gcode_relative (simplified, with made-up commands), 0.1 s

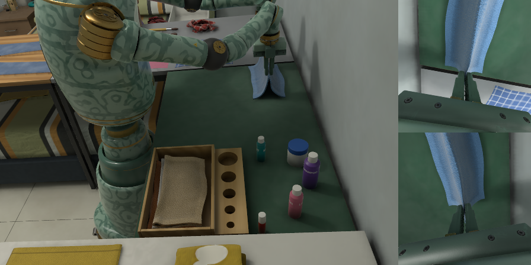R 570 10 863, 0 0 -100, 99 -16 0, 6. L 602 207 858, 0 1 -100, -99 17 0, 4. Base. Camera 259 -1116 1537, 2 78 -63, 99 -11 -10

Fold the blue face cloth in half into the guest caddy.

T1 G91 G1 X0.4 Y-0.4 Z10.4 A0.0 B0.0 C0.0 S7.3
T2 G91 G1 X-1.0 Y-0.1 Z9.2 A0.0 B0.0 C0.0 S1.2
